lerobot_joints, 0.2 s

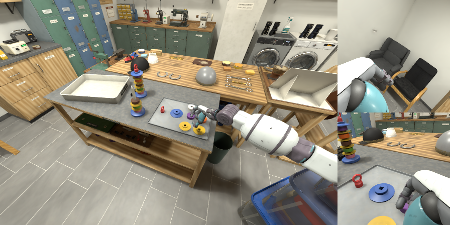R joints 51 54 -54 104 53 -38 58, 703 -175 72, 1 57 -82, 100 -3 0, 26, tips 24 26 133, 25 91 136, 8 54 93. L joints 15 136 13 135 -103 103 14, 498 492 620, 70 49 -52, 57 -82 0, 119, tips 21 14 152, 30 -130 154, 6 -130 154. Torso joints 529. Base. Head -2 45. Camera 158 -3 688, 71 -3 -70, -4 -100 0
{"right_j1.pos": 51.5, "right_j2.pos": 53.9, "right_j3.pos": -53.8, "right_j4.pos": 104.0, "right_j5.pos": 52.7, "right_j6.pos": -38.1, "right_j7.pos": 58.0, "right_grip.pos": 22, "right_thumb_x.pos": 24.0, "right_thumb_y.pos": 26.2, "right_thumb_z.pos": 133.3, "right_index_x.pos": 24.5, "right_index_y.pos": 90.9, "right_index_z.pos": 135.6, "right_middle_x.pos": 8.5, "right_middle_y.pos": 54.5, "right_middle_z.pos": 93.3, "left_j1.pos": 15.1, "left_j2.pos": 136.5, "left_j3.pos": 13.2, "left_j4.pos": 135.0, "left_j5.pos": -103.0, "left_j6.pos": 102.8, "left_j7.pos": 13.8, "left_grip.pos": 100, "left_thumb_x.pos": 21.4, "left_thumb_y.pos": 13.5, "left_thumb_z.pos": 151.9, "left_index_x.pos": 29.9, "left_index_y.pos": -129.6, "left_index_z.pos": 153.6, "left_middle_x.pos": 5.8, "left_middle_y.pos": -130.1, "left_middle_z.pos": 154.5, "t1.pos": 529.2, "forward.pos": 0.0, "left.pos": 0.0, "turn_left.pos": 0.0, "pan.pos": -2.2, "tilt.pos": 44.6}

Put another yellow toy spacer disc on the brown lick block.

{"right_j1.pos": 50.9, "right_j2.pos": 51.6, "right_j3.pos": -54.0, "right_j4.pos": 103.0, "right_j5.pos": 50.1, "right_j6.pos": -38.4, "right_j7.pos": 59.0, "right_grip.pos": 22, "right_thumb_x.pos": 24.1, "right_thumb_y.pos": 26.3, "right_thumb_z.pos": 133.7, "right_index_x.pos": 24.5, "right_index_y.pos": 91.0, "right_index_z.pos": 135.4, "right_middle_x.pos": 8.5, "right_middle_y.pos": 54.5, "right_middle_z.pos": 93.4, "left_j1.pos": 15.0, "left_j2.pos": 136.5, "left_j3.pos": 13.2, "left_j4.pos": 134.9, "left_j5.pos": -103.0, "left_j6.pos": 102.8, "left_j7.pos": 13.8, "left_grip.pos": 100, "left_thumb_x.pos": 21.3, "left_thumb_y.pos": 13.5, "left_thumb_z.pos": 151.9, "left_index_x.pos": 29.9, "left_index_y.pos": -129.5, "left_index_z.pos": 153.6, "left_middle_x.pos": 5.8, "left_middle_y.pos": -130.1, "left_middle_z.pos": 154.5, "t1.pos": 529.1, "forward.pos": -0.1, "left.pos": 0.0, "turn_left.pos": 0.0, "pan.pos": -2.2, "tilt.pos": 44.6}
